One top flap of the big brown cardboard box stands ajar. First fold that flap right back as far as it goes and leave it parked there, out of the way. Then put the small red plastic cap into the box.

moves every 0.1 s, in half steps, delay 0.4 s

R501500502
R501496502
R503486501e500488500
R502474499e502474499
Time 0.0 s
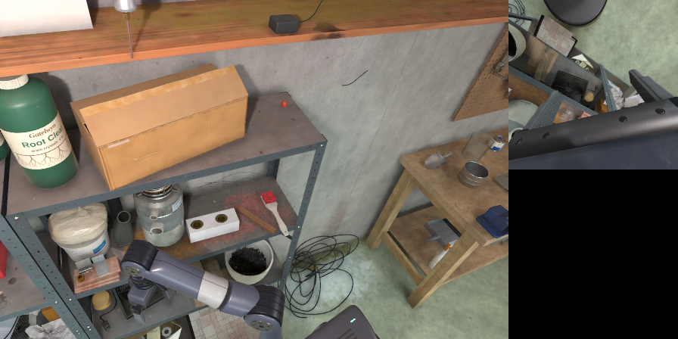C546 R449751359499600500474500403110e527722344

R500464500e502462499
R501456502e498458501
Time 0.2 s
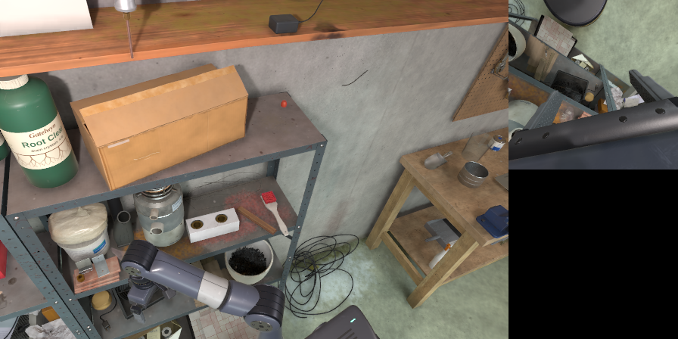C546 R449751359499600500474500403110e527722344

R501444502e498458501
R503446501e498456501
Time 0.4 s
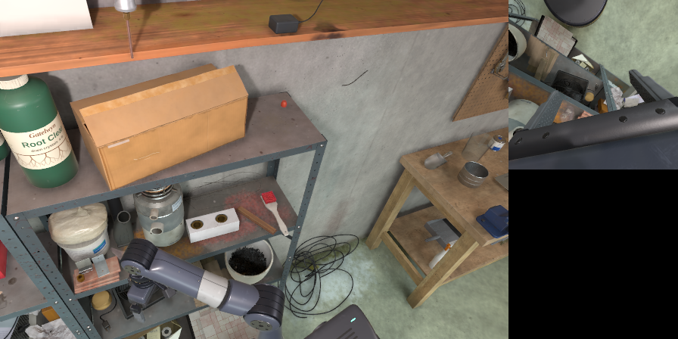C546 R449748359499600500474500403110e527719344

R503454501e500456500
R501458502e500456500
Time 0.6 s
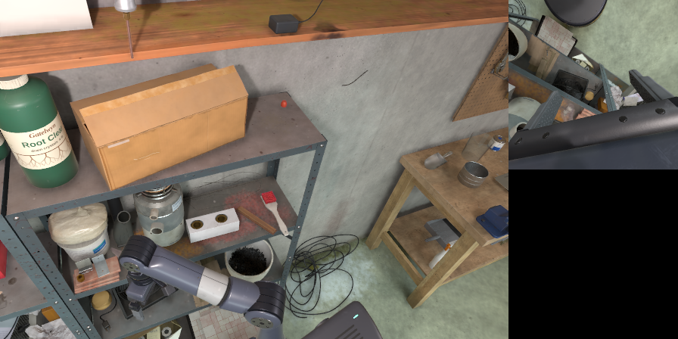C546 R449743359499600500474500403110e527715344

R500456500e500458500
R500454500e500456500
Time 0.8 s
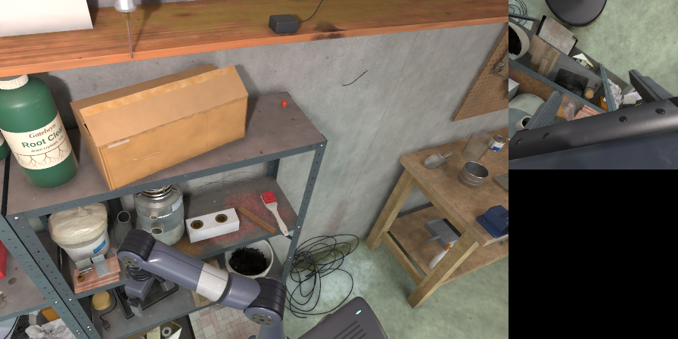C546 R449737359499600500474500403110e526710344

R503456501e500456500
R503456501e502456499
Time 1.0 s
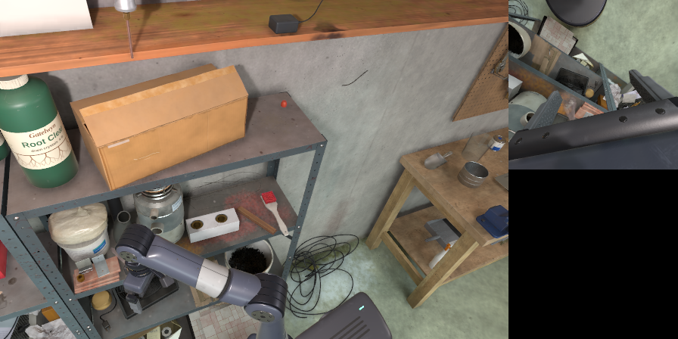C546 R449733359499600500474500403110e526705344

R501454502e502456499
R501456502e500456500
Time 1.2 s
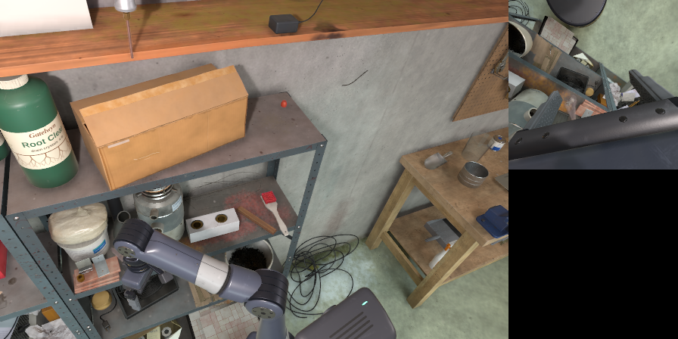C546 R449728359499600500474500403110e526700344

R501458502e500458500
R502456499e500458500
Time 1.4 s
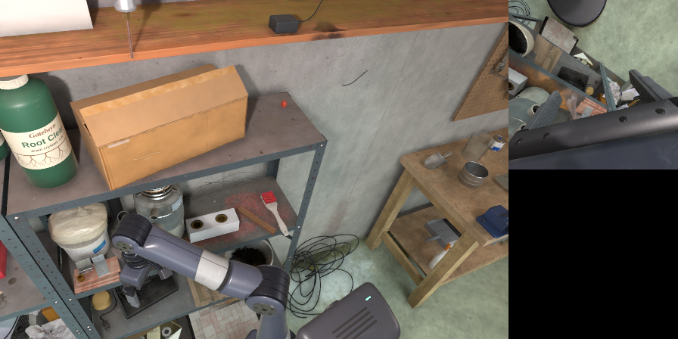C546 R449723359499600500474500403110e526695344

R502458499e500456500
R501466502e504458500
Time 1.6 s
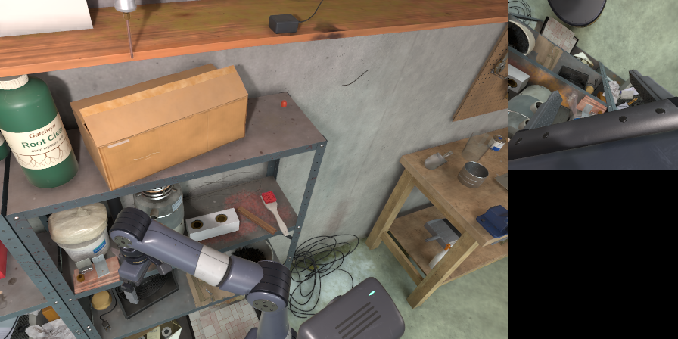C546 R449718359499600500474500403110e526690344

R501476502e504466500
Re504482498
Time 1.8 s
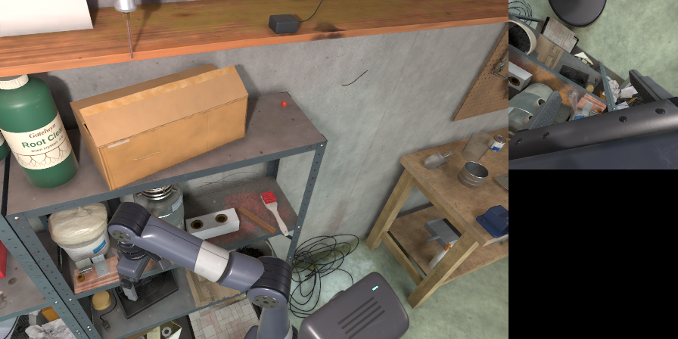C546 R449713359499600500474500403110e526686344

hold
hold
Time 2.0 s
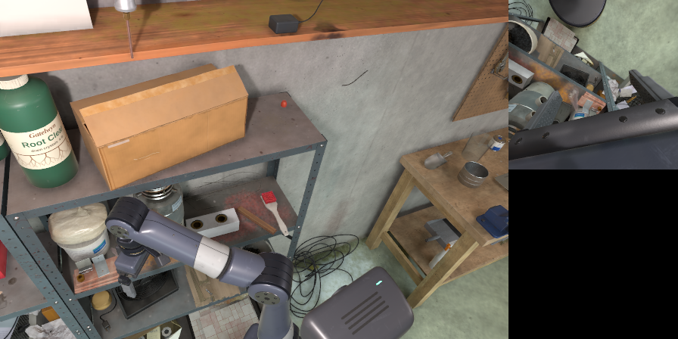C546 R449709359499600500474500403110e527681344

hold
hold
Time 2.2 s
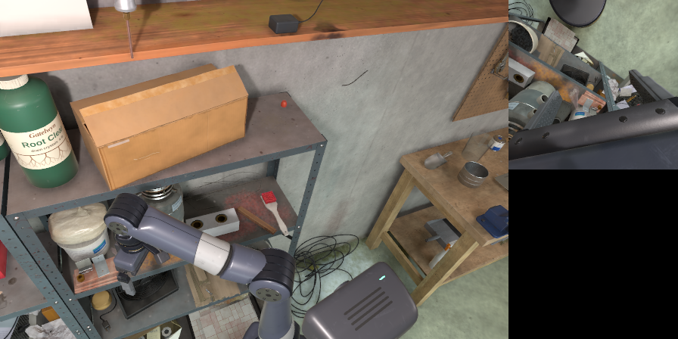C546 R449708359499600500474500403110e527679344

R511488513496514506500
R519474524492528515500
R530460538487544522500
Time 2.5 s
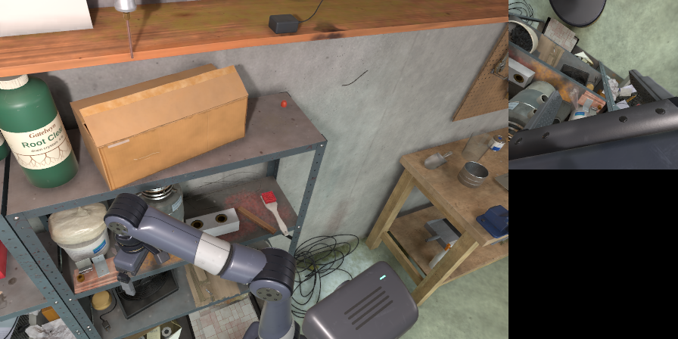C546 R449708359499600500474500403110e527679344

R536450549482556527500
R540442558479564530500
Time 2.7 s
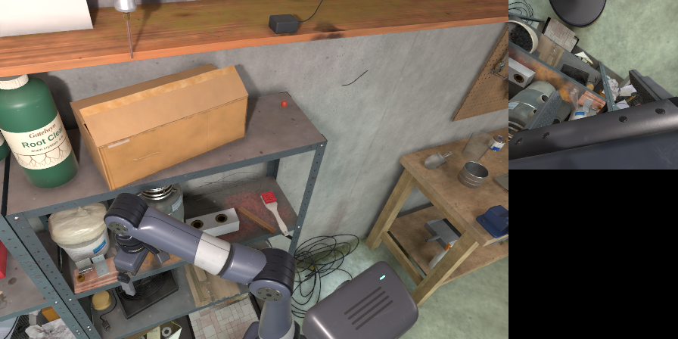C546 R449708359498600499471498404110e528679344

R541436564479566533500
R543432568475568535500
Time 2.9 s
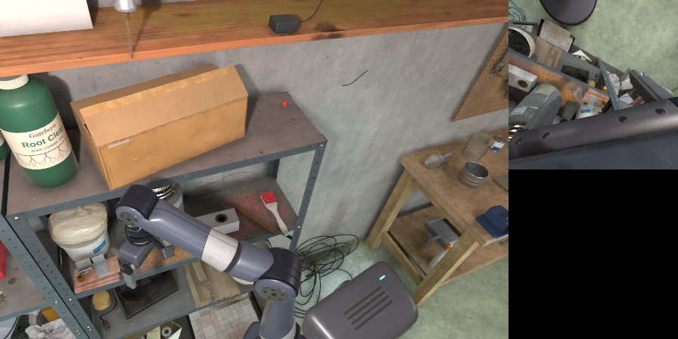C546 R452704363489599495457491410110e533678344

R545430572471570537500
R545428576469568536500
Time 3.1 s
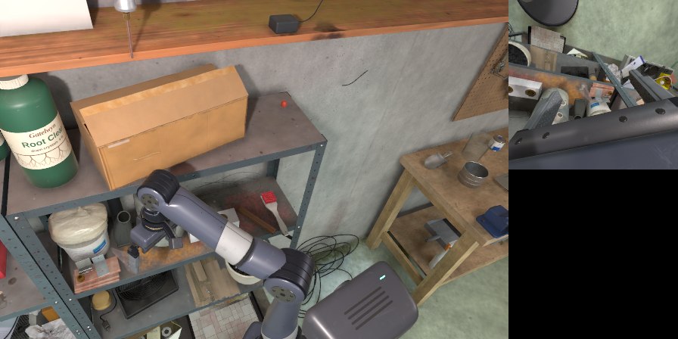C546 R456697369477597491439479424110e539677343

R547424581468568538500
R550422587467568541500
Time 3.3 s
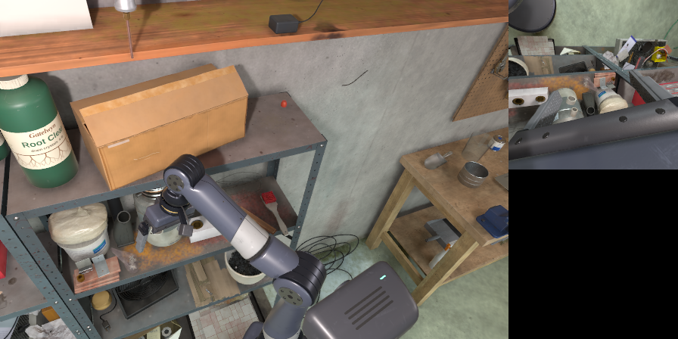C546 R461690376462592490425463445110e544677340

R551424584467564541500
R552422590465562542500
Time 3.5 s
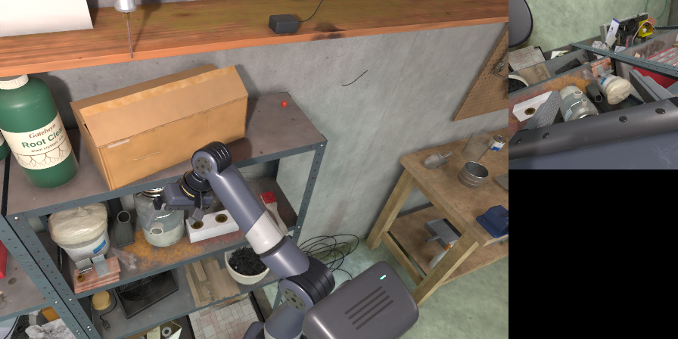C546 R466682384447585491421447470110e546678337

R552424590465558542500
R554428594464554545500
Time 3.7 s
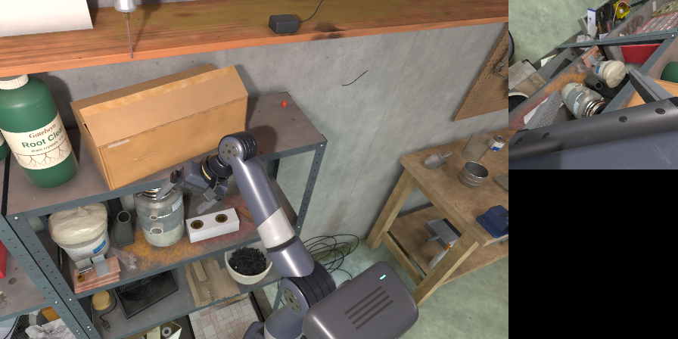C546 R471674393433574497426433497110e545678335

R556428595463552547500
R559430596462550548500
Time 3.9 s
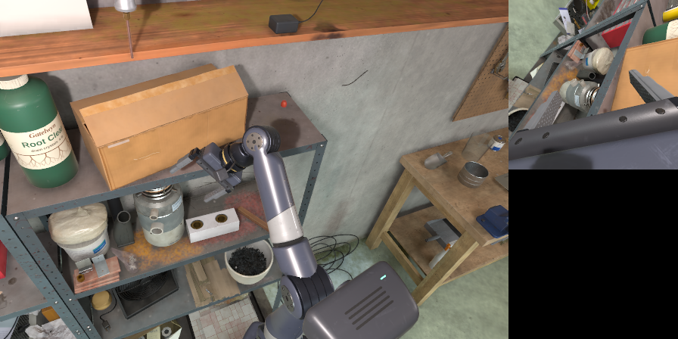C546 R477665403422563504440424523110e544678335

R560434597459548547500
R560438602455544549500
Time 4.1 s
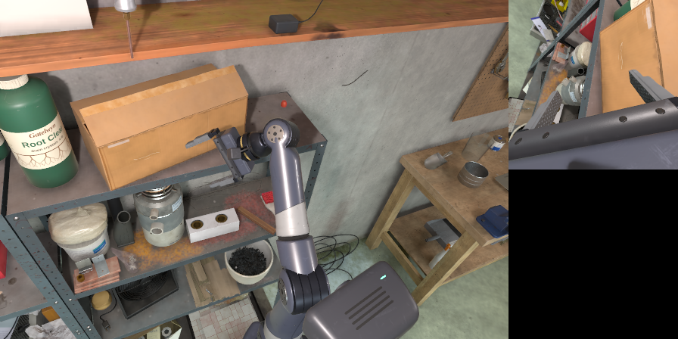C546 R483657412415550513460420544110e543677337

R559442605453542553500
R557452605447538556500
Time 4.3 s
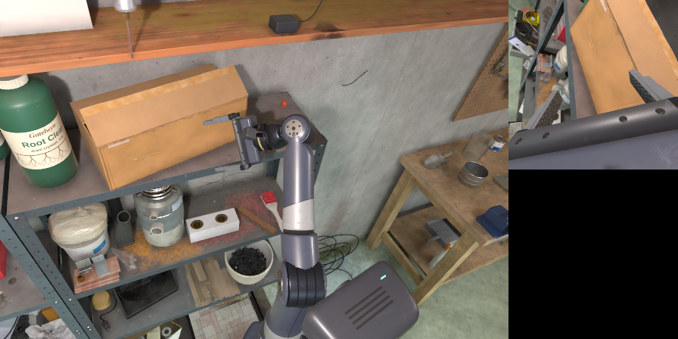C546 R490649422410537523484422561110e542677341

R556458606442534558500
R545472603438526556500
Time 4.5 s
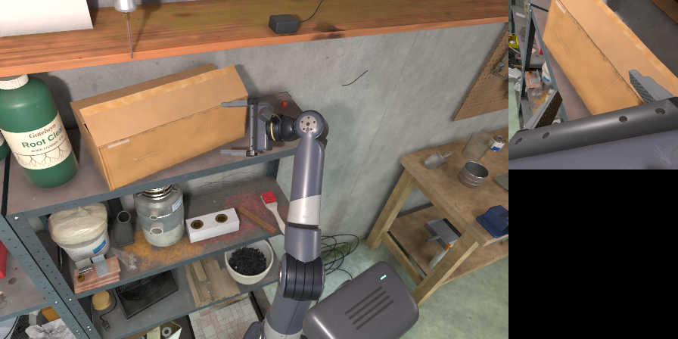C546 R497642433409525533509433574110e543678346

R531484597437516554500
R509496589437502549500
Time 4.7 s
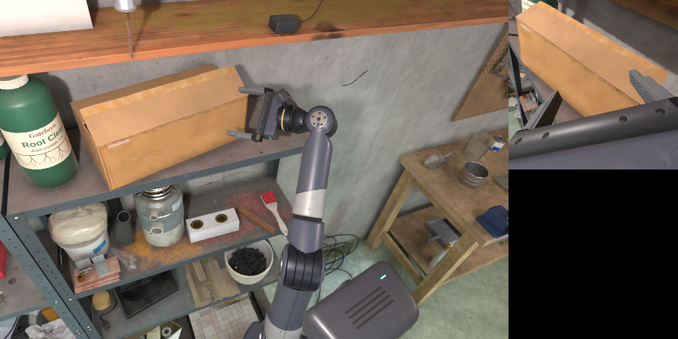C546 R503636444411514542532453582110e544678352

R489506577445490543500
R472514552467482528500
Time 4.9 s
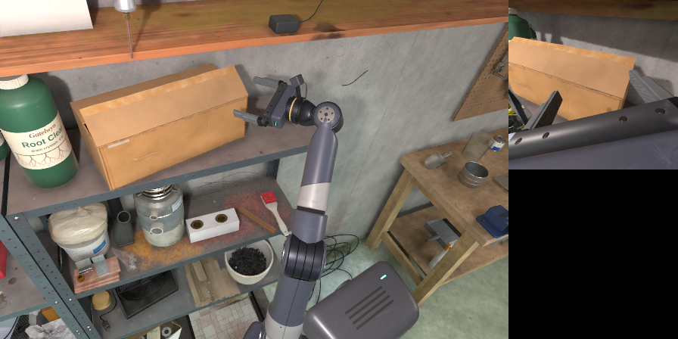C546 R509633455413506549547481586110e546679360

R465514524488478513500
R475508504497484504500
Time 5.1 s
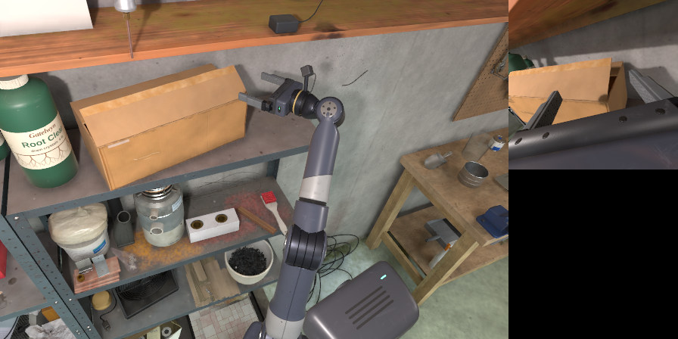C546 R511632465413501549549511586110e548682370

R490502498
hold
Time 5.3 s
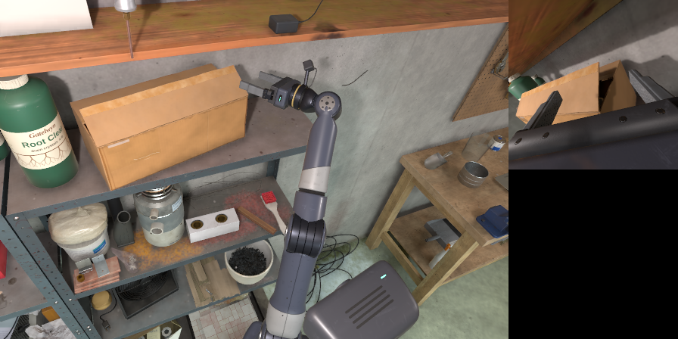C546 R508634471410498544541529586110e549686379

hold
R476504488514488497500
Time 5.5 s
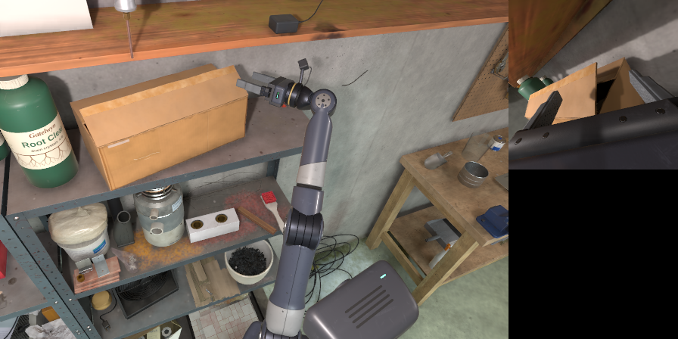C546 R506635472407497538535530589110e549688384

R453510474527476495500
R445516471534468496500
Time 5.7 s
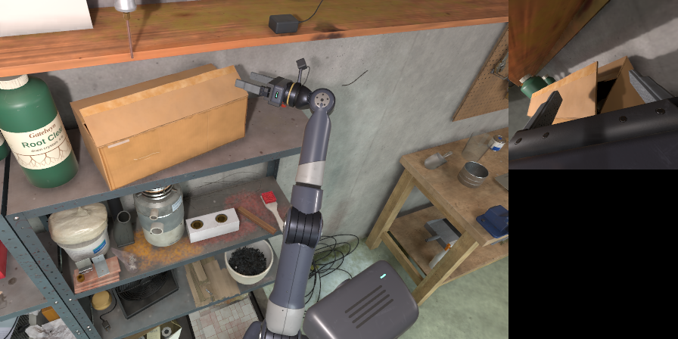C546 R505634472407497537535530589110e549688384

R451516469537466497500
R467510474538472499500
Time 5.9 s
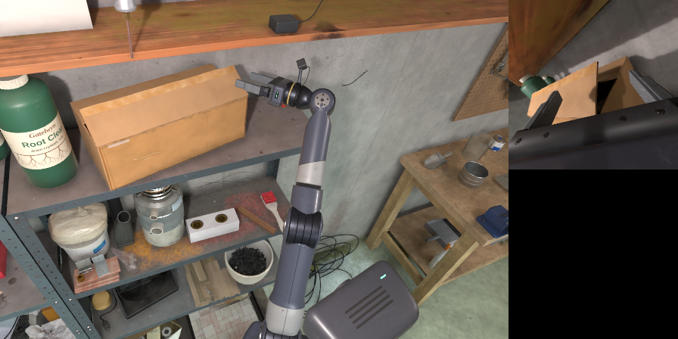C546 R504635471406496534532526591110e549689385

R483502475539480503500
R495496480546486506500
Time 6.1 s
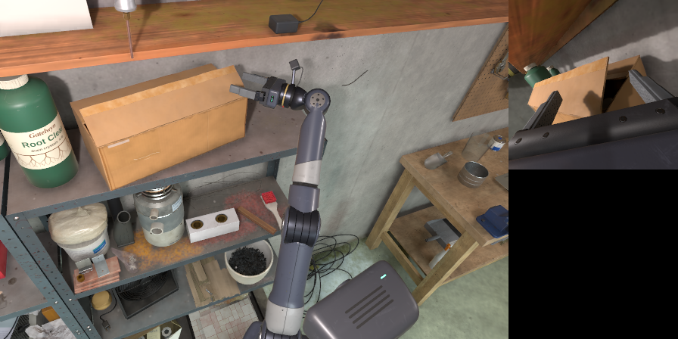C546 R498636468403494522521514597110e547690387

R499490485551490508500
R503490492555496511500
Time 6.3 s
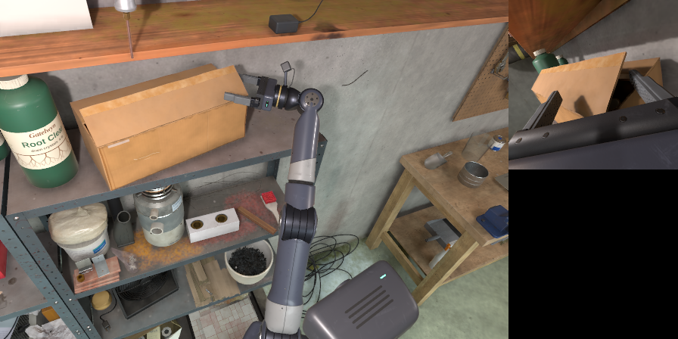C546 R494638465401492511511500599110e546692391

R504488494555500512500
R505488493557502516500
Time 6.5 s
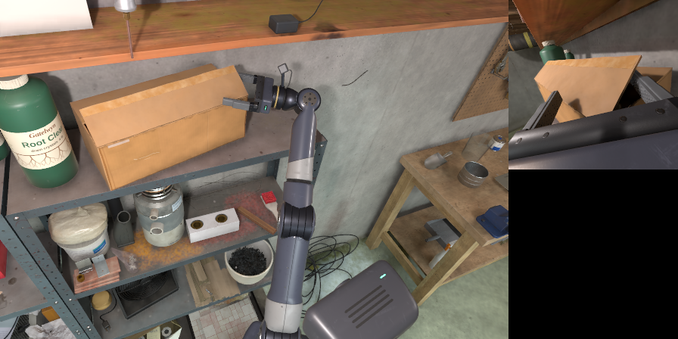C546 R493638463401489504506484598110e546693392

R507488492556502519500
R511486486556500523500
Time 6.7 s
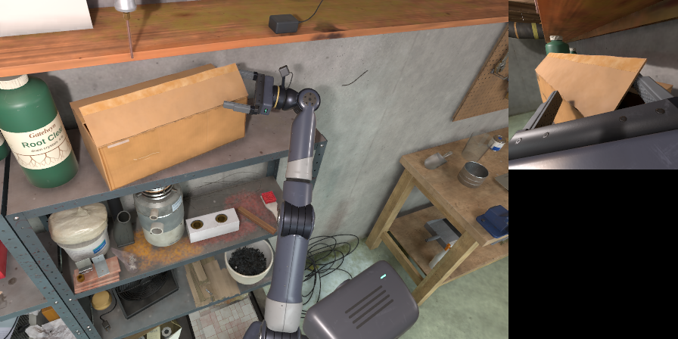C546 R494637463401485499505464593110e546694394

R512486480554498527500
R514490479552500528500
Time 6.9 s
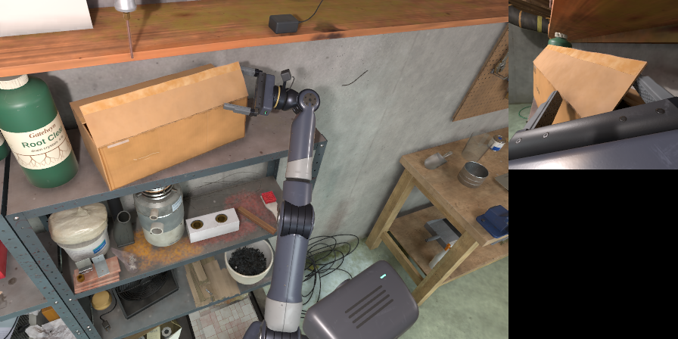C546 R494635462402480496508446584110e546695395

R517494476554502527500
R520500477557504525500
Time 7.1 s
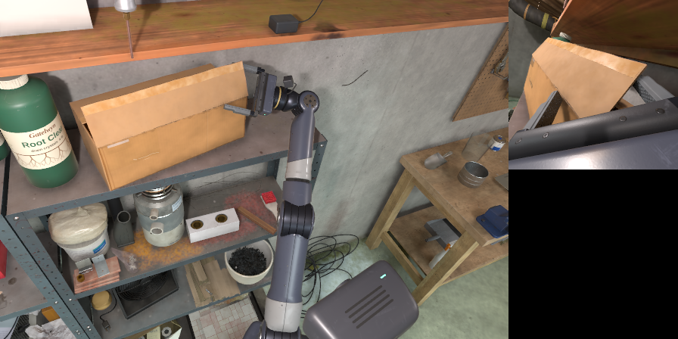C546 R495634461404473491514430570110e546695394

R522508478557506521500
R526524476557506512500
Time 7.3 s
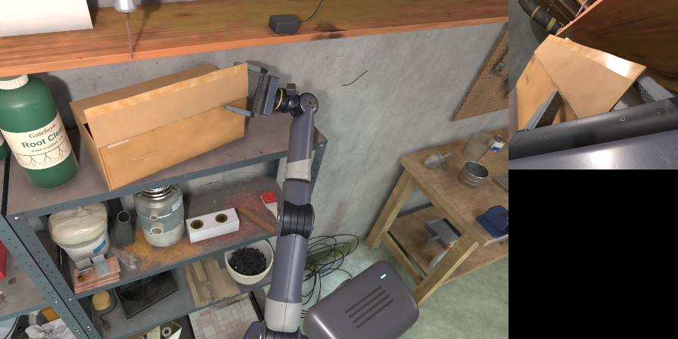C546 R497633459408465485521420556110e546694394

R531538473557508503500
R534554474555506495500
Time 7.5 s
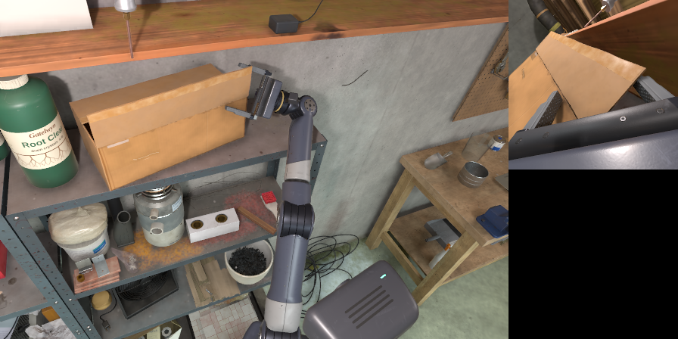C546 R499633456411460478530412538110e546694394

R534566474552502487500
R524564481541502484500
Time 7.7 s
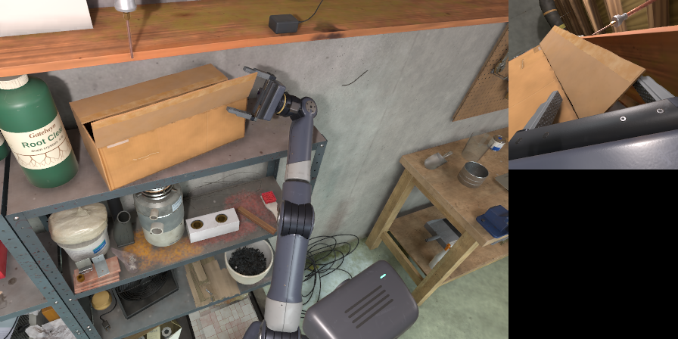C546 R502635454412461472535408518110e547695395

R516552487533502486500
R507528492518500491500
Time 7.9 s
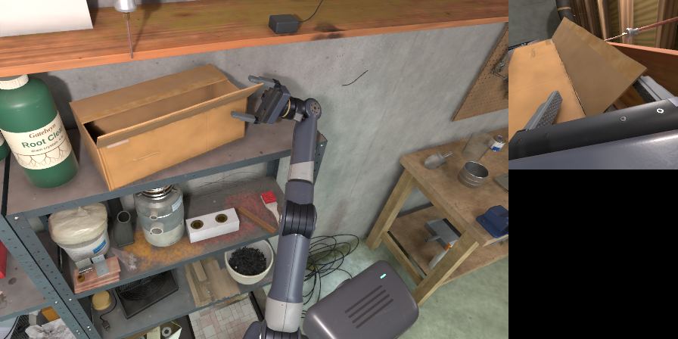C546 R506641452411469467534406497110e549695395

R502506499
R498494505499500498500
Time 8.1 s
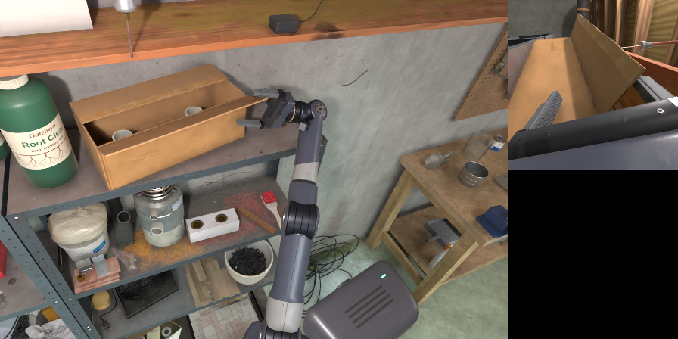C546 R509648450409479464529406482110e551695395

R501486506498502501500
R506478504
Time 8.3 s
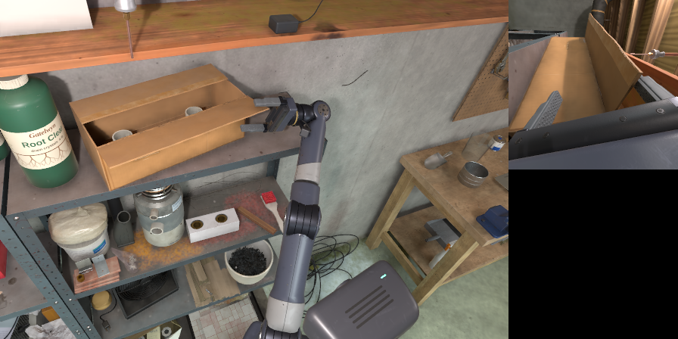C546 R510651449408485463526407474110e551696395

R506474499496502502500
R503484501
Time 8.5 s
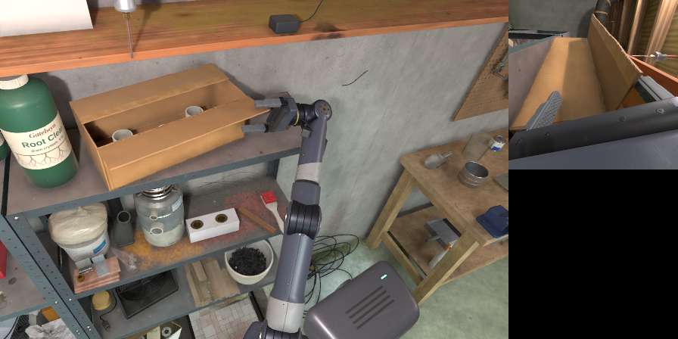C546 R510651449408486463525407474110e552697397

R499492498
hold
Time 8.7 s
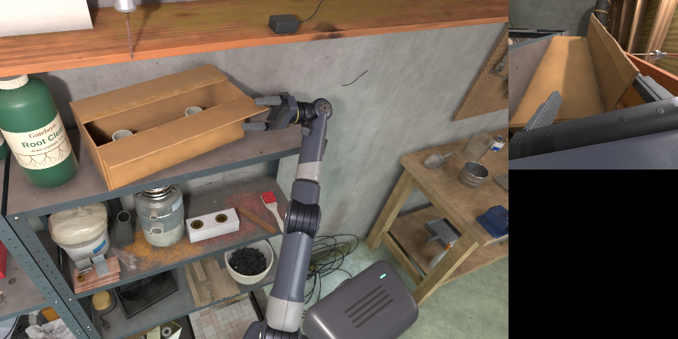C546 R511649450408485464525407474110e552698399

hold
hold
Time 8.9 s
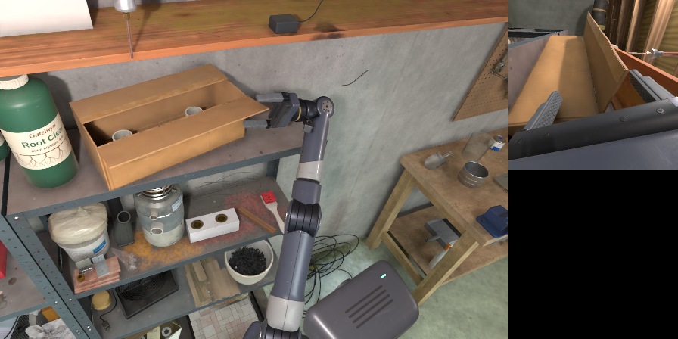C546 R511647450408485464525406475110e553700400

hold
R498498496
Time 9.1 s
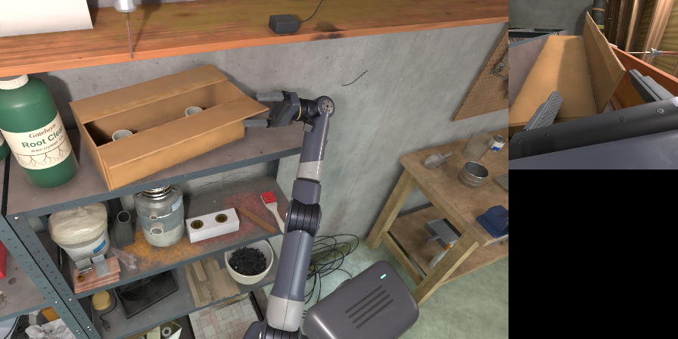C546 R511647450408484464525406475110e553700400

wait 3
R508496507484506495460
R518492518464514491460
R529490530444522486460
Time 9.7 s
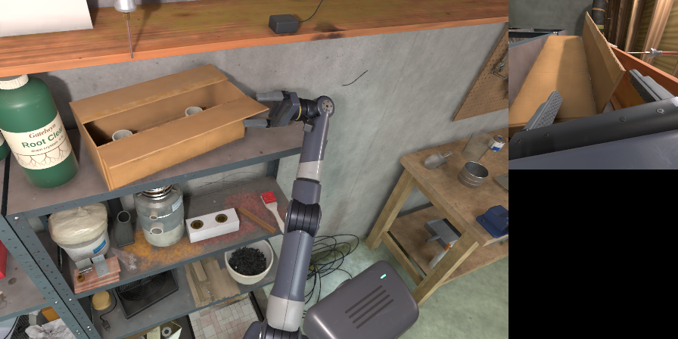C546 R511647450408484464525406475110e553700400

R538492539429530484460
R544500547421536486466
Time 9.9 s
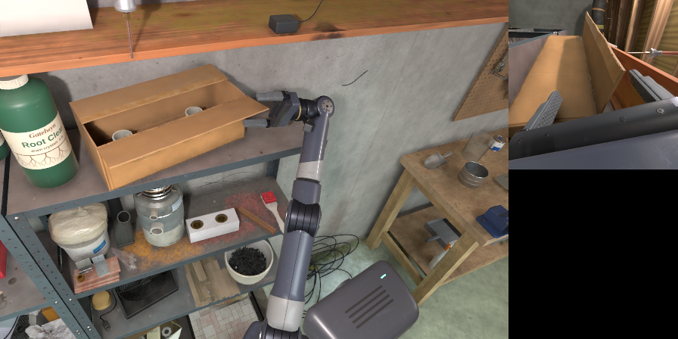C546 R512647451407484466524405479109e553699399

R546506546418538488500
R547514548417540490500
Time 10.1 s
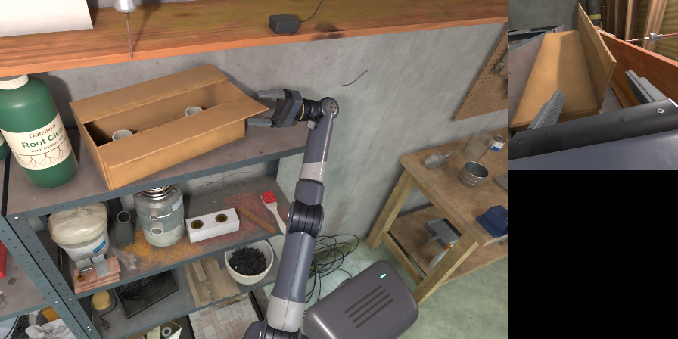C546 R515645454404483477518402497090e555697396

R548520547420542493500
R550528546419546496500
